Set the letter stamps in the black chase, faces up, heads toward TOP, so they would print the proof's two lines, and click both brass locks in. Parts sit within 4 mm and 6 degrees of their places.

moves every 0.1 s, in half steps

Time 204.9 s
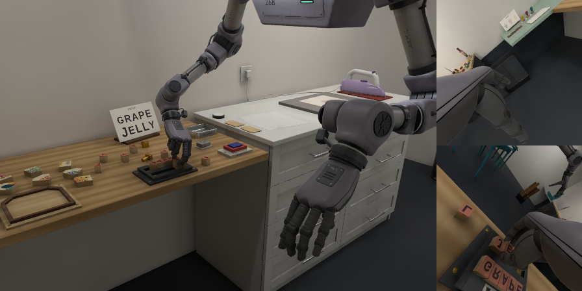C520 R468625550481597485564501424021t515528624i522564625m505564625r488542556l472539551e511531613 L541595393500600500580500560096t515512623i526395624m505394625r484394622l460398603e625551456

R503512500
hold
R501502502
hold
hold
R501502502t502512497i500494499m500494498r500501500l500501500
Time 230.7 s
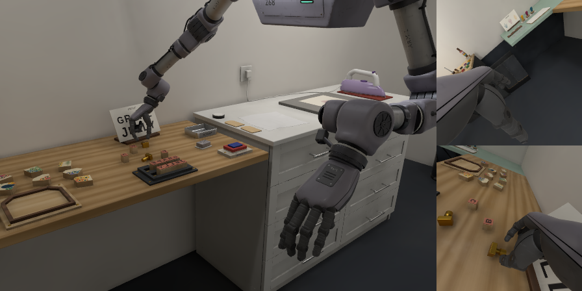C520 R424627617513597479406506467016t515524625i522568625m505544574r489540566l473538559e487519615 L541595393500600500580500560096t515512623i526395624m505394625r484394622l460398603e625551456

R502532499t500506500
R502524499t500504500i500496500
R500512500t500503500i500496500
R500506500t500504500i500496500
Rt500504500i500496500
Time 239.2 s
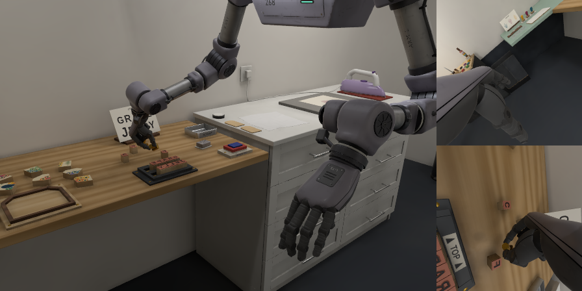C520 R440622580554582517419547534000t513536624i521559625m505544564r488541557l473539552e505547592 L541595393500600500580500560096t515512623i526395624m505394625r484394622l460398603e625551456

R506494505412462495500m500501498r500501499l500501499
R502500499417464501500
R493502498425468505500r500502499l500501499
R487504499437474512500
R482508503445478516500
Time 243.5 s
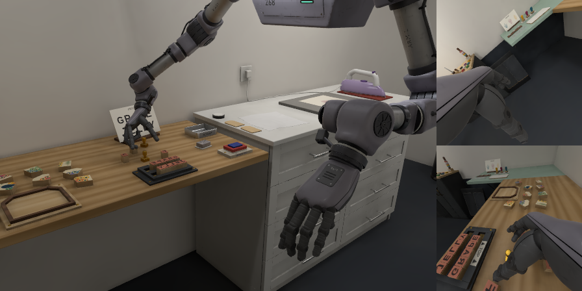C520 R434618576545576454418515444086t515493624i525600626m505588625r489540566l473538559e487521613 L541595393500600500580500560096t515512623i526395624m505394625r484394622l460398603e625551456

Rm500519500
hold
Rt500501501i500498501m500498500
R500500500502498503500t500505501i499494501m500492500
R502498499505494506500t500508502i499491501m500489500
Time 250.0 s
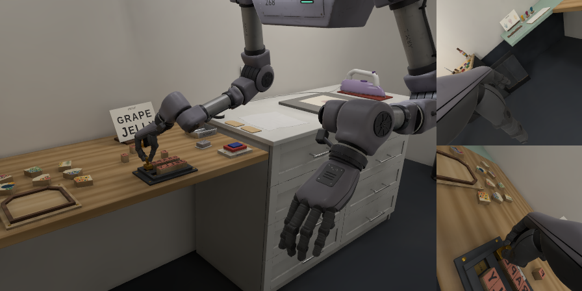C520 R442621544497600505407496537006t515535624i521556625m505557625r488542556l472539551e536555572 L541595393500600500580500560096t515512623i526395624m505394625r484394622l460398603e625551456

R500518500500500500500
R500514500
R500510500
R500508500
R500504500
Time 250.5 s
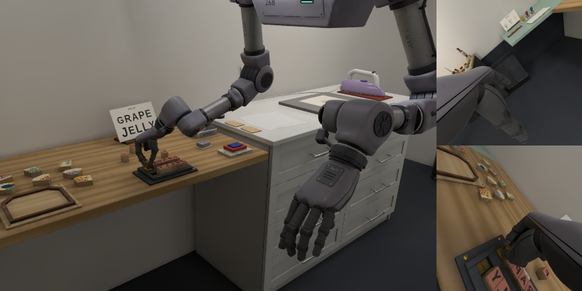C520 R442624544497600505407496537006t515535624i521556625m505557625r488542556l472539551e535556571 L541595393500600500580500560096t515512623i526395624m505394625r484394622l460398603e625551456

hold
hold
hold
R500506500t504529487i499484493m500484492r500501500l500501500
R500510500t507544474i498475487m500477486
R503516500t508550466i498472484m500473482
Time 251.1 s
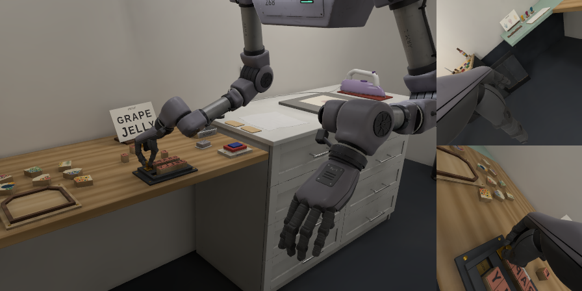C520 R442624544497600505407495537005t515535624i521555625m505556625r488543556l472540551e535556571 L541595393500600500580500560096t515512623i526395624m505394625r484394622l460398603e625551456

R503520500t509551465i498471484m500472482
R504522499m500472481
R504524499t509551464m500473483
R503524500
hold
hold
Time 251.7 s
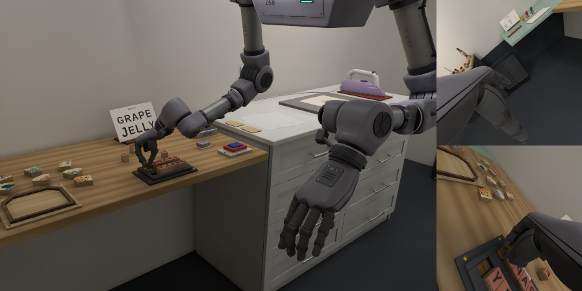C520 R442625544496600505407495538004t515535624i521553624m505556625r488543556l472540551e535556571 L541595393500600500580500560096t515512623i526395624m505394625r484394622l460398603e625551456

R503516500
R503506500
R503500500
R500496500
R500494500t509550464m500472481l500500499
R500494500
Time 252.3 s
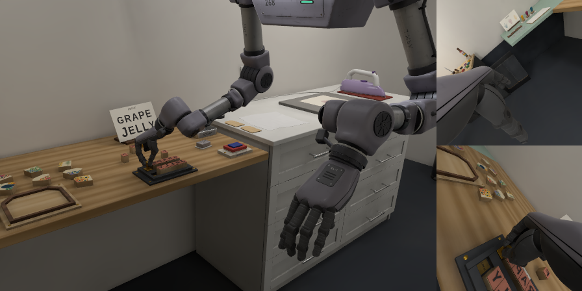C520 R442624544497600505407496538004t515536623i521554625m505557626r488543556l472540551e535556571 L541595393500600500580500560096t515512623i526395624m505394625r484394622l460398603e625551456

R500494500
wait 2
R500496500t504529487i499485493m500484492
R500500500t499500500i500499500m500499500
Rt500499500i500501500m500501500
hold
Rt500501499i500501499m500501499
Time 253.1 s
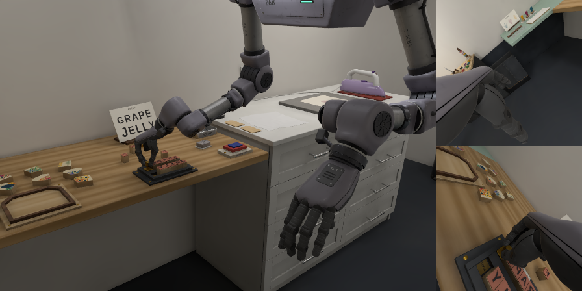C520 R442624544497600505407496537009t515533624i521556625m505559626r488543556l472540550e535556571 L541595393500600500580500560096t515512623i526395624m505394625r484394622l460398603e625551456

Rt500500499m500501499
Rt500497499i500505499m500504499
Rt500493500i501510500m500508500r500498505l500499504
Rt500491501i501514500m500510500r500499505
R501496502t500494501i501509501m500506500r500499505l500499504
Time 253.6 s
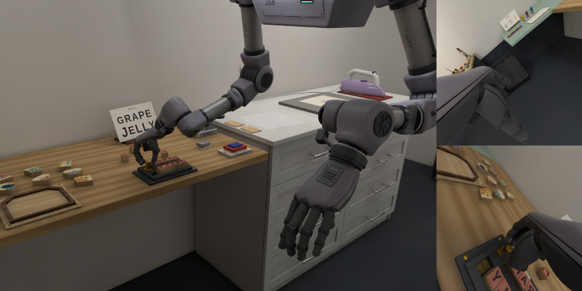C520 R442624544497600505407496537027t515526624i522568625m505568625r488541560l472539554e535556571 L541595393500600500580500560096t515512623i526395624m505394625r484394622l460398603e625551456

R501482504i500503501m500502500r500499505l500499505
R497468512500502500500r500499505
R490460537500506500500r500499504l500499504
R484462566499508498500l500499502
R477476601499512498500
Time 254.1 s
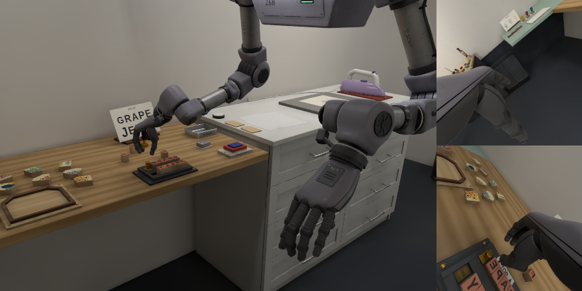C520 R440616555498600504409497542029t515525624i522569626m505569625r489540566l473538559e533553581 L541595392500600500580500560096t515512623i526395624m505394625r484394622l460398603e625551456

R474490623497516500500
R471498630497518500500
R469500634497518500500
R470500631497518500500
R471504633499518498500
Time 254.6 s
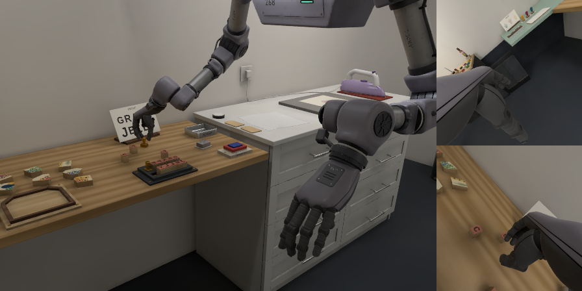C520 R432616590499600501417499556029t515525624i522569626m505569625r489540566l473538559e517532612 L541595393500600500580500560096t515512623i526395624m505394625r484394622l460398603e625551456

R472512622499516498500
R476520609497514500500
R483520579498510501500
R491514549500506500500
R495510521500504500500
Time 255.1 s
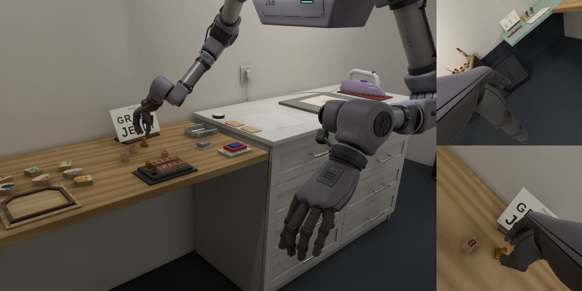C520 R427620612500600499423500564029t515525624i522569626m505569625r489540566l473538559e508522619 L541595393500600500580500560096t515512623i526395624m505394625r484394622l460398603e625551456

R498506507
hold
hold
hold
R500516503t500503500i500495500m500496500
R501532504t500504500i499494500m500495500
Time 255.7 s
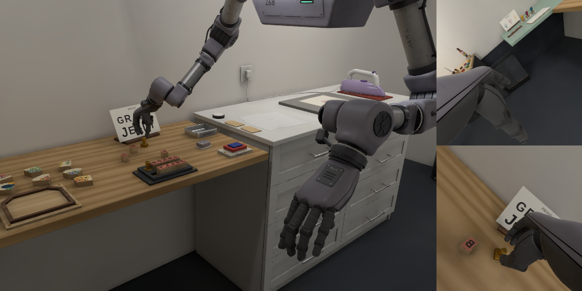C520 R427621613500600500424500565028t515525624i522568626m505568625r489540566l473538559e509524618 L541595393500600500580500560096t515512623i526395624m505394625r484394622l460398603e625551456

R501530502t500504500i499493500m500495500
R500518500t500504500i499493499m500495500
Rt500504500i499493499m500495500
R500502500i499494500m500495500
Rt500503500i500496500m500495500
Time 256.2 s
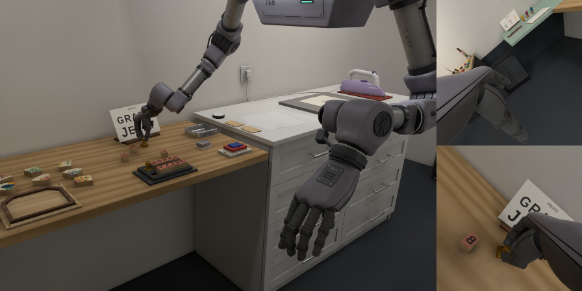C520 R427626613500600500424500565012t515531624i521558625m505560625r489540566l473538559e510529614 L541595393500600500580500560096t515512623i526395624m505394625r484394622l460398603e625551456

Rt500504500i500501500m500495500
Rt500499500i500501499m500494499
Rt500507498i500495498m500497498
Rt501514495i499490497m500494496r500500497l500500497
R502498499t501513496i499492498m500496497
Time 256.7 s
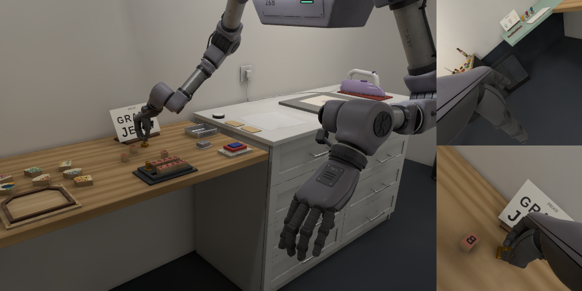C520 R427626613500600500424500565008t515533624i521555625m505557625r489540565l473538559e510529614 L541595393500600500580500560096t515512623i526395624m505394625r484394622l460398603e625551456

R500492500t501513496m500494497r500500497
R500486500502498499500t502515495i499492498m500493497r500500497l500500498
R500470500t502517494i499492497m500492496r500500497l500500498
R501452492500492497500t502518494i499491497m500491496l500500498
R507434475501478492500i499490496r500501497l500500498
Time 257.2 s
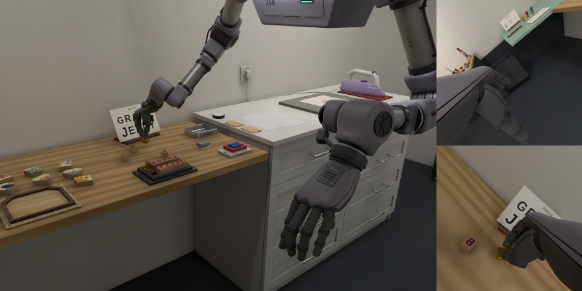C520 R427621613500600500423500563007t515534624i521555625m505557625r489540561l473538555e508522620 L541595393500600500580500560096t515512623i526395624m505394625r484394622l460398603e625551456

R515428452503460483500t502519493i499489496m500490495l500501498
R522450425502438476500t502522492i499488495m500489495r500501497l500501498
R528478406500420470500t502524491i499487495m500488494l500501498
R533492396498410470500r500501498
R532494395494406472500l500501499
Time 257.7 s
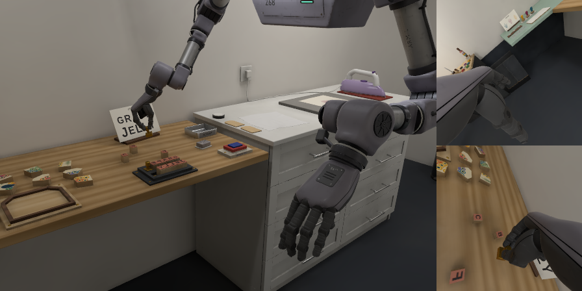C520 R434609593520598508402519508006t515534624i521554625m505557625r488541557l473539552e495501627 L541595393500600500580500560096t515512623i526395624m505394625r484394622l460398603e625551456

R528496403492408479500
R524498408488410484500
R524500411486412488500
R522500412486414491500
R523500409484412495500
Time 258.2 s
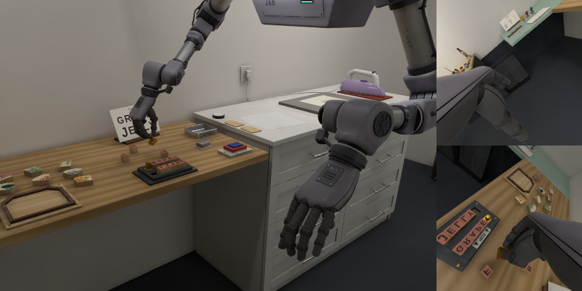C520 R442608569522596519432529433006t515534624i521554625m505557625r488542556l472539551e495509624 L541595393500600500580500560096t515512623i526395624m505394625r484394622l460398603e625551456

R524502408479410498500
R525506405476406500500
R525514405472406506500
R523524406470408510500
R520526419473424510500
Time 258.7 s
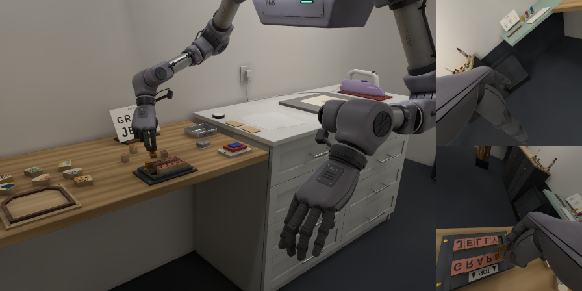C520 R448612544505599509508509401006t515534624i521554625m505557625r488542556l472539551e499531610 L541595393500600500580500560096t515512623i526395624m505394625r484394622l460398603e625551457

R512522442479448508500
R506514471489472505500
R503508490
hold
R498502501
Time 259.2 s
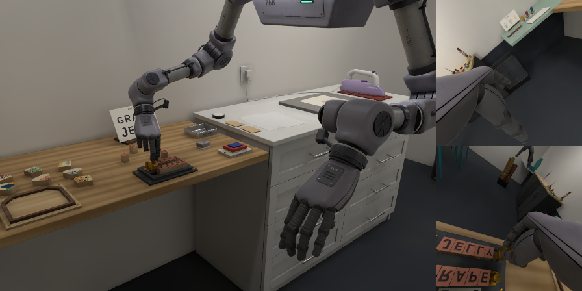C520 R450615535500600500532500405006t515534624i521554625m505557625r488542556l472539551e501540601 L541595393500600500580500560096t515512623i526395624m505394625r484394622l460398603e625551456

hold
hold
R500502500499500498500t504523491i499486494r500501499l500501499
R501510502494494492500
R501518504489490485500
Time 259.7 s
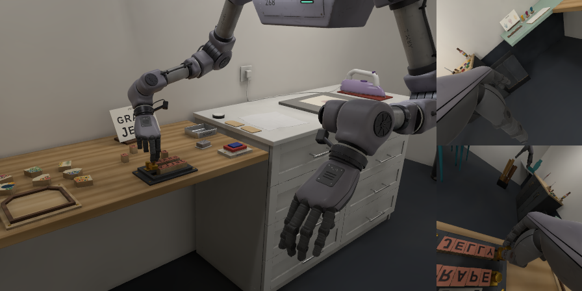C520 R450616536502600499534498406006t515534624i521554625m505556625r488543555l472540551e500540600 L541595393500600500580500560096t515512623i526395624m505394625r484394622l460398603e625551456

R501520504492492489500
R502522503
R504520502
R500516500m500489495
R497514500
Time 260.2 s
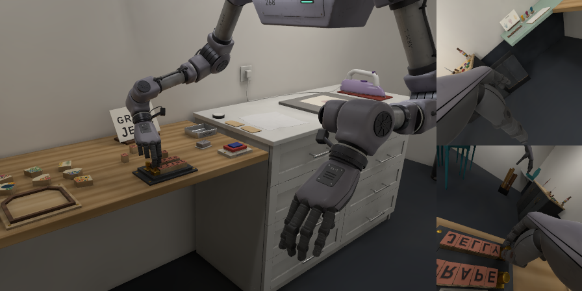C520 R450622536508600495537493407006t515534624i521554625m505556625r488543555l472540551e499543596 L541595393500600500580500560096t515512623i526395624m505394625r484394622l460398603e625551456

R500512500
R501508502
R500504500
hold
hold
